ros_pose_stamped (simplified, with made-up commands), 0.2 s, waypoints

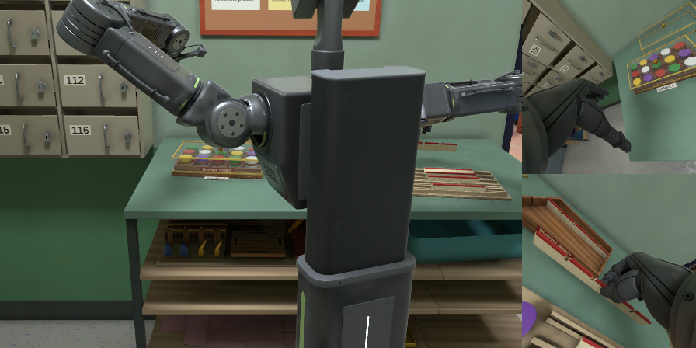R 454 -539 90, 10 -5 -99, 88 -47 11, 0, tips 13 33 104, 20 45 105, 6 45 105, -8 35 47, -18 34 43. L 463 235 278, 0 0 -100, -100 0 0, 81, tips 13 10 103, 18 -89 104, 3 -90 105, -11 -90 102, -24 -88 86. Base. Camera -937 518 581, 88 -34 -34, -36 -93 1
right_pose: {position: {x: 0.4543, y: -0.5390, z: 0.0903}, orientation: {x: 0.855, y: 0.515, z: 0.029, w: 0.047}}
right_gripper: {position: 0.0000}
right_thumb: {thumb_x: 0.0129, thumb_y: 0.0333, thumb_z: 0.1040}
right_index: {index_x: 0.0199, index_y: 0.0451, index_z: 0.1053}
right_middle: {middle_x: 0.0058, middle_y: 0.0455, middle_z: 0.1049}
right_ring: {ring_x: -0.0080, ring_y: 0.0347, ring_z: 0.0475}
right_little: {little_x: -0.0182, little_y: 0.0343, little_z: 0.0432}
left_pose: {position: {x: 0.4626, y: 0.2352, z: 0.2778}, orientation: {x: 0.707, y: -0.707, z: -0.001, w: 0.000}}
left_gripper: {position: 0.0806}
left_thumb: {thumb_x: 0.0126, thumb_y: 0.0103, thumb_z: 0.1033}
left_index: {index_x: 0.0178, index_y: -0.0890, index_z: 0.1043}
left_middle: {middle_x: 0.0034, middle_y: -0.0895, middle_z: 0.1052}
left_ring: {ring_x: -0.0106, ring_y: -0.0901, ring_z: 0.1021}
left_little: {little_x: -0.0237, little_y: -0.0879, little_z: 0.0857}
base: {forward: 0.0000, left: 0.0000, turn_left: 0.000}

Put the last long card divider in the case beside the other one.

right_pose: {position: {x: 0.5293, y: -0.5141, z: 0.0911}, orientation: {x: 0.860, y: 0.508, z: 0.022, w: 0.041}}
right_thumb: {thumb_x: 0.0140, thumb_y: 0.0436, thumb_z: 0.0998}
right_index: {index_x: 0.0185, index_y: 0.0392, index_z: 0.1030}
right_middle: {middle_x: 0.0051, middle_y: 0.0413, middle_z: 0.1028}
right_ring: {ring_x: -0.0090, ring_y: 0.0357, ring_z: 0.0465}
right_little: {little_x: -0.0181, little_y: 0.0353, little_z: 0.0432}
left_pose: {position: {x: 0.4622, y: 0.2354, z: 0.2778}, orientation: {x: 0.707, y: -0.707, z: -0.001, w: 0.001}}
base: {forward: -0.0002, left: -0.0001, turn_left: 0.000}
